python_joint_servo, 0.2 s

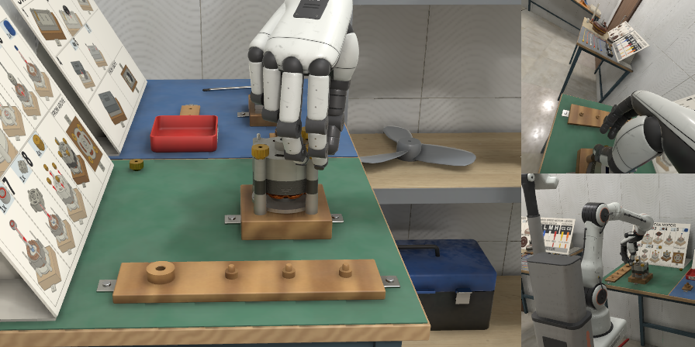R joints 10 7 106 21 70 -107, 577 41 127, -1 0 -100, 51 86 -1, 24, tips 29 45 176, 34 90 178, 9 90 178, -14 57 94, -30 56 84. Torso joints 397. Camera 730 882 450, -9 -92 -39, -100 10 0
arm.servo_j([0.177, 0.123, 1.846, 0.365, 1.230, -1.875])
arm.gripper.move(0.024)
arm.move_thumb(0.029, 0.045, 0.176)
arm.move_index(0.034, 0.090, 0.178)
arm.move_middle(0.009, 0.090, 0.178)
arm.move_ring(-0.014, 0.057, 0.094)
arm.move_little(-0.030, 0.056, 0.084)
torso.move(0.397)

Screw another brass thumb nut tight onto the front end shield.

arm.servo_j([0.188, 0.094, 1.879, 0.368, 1.231, -1.888])
arm.gripper.move(0.013)
arm.move_thumb(0.029, 0.057, 0.174)
arm.move_ring(-0.014, 0.057, 0.093)
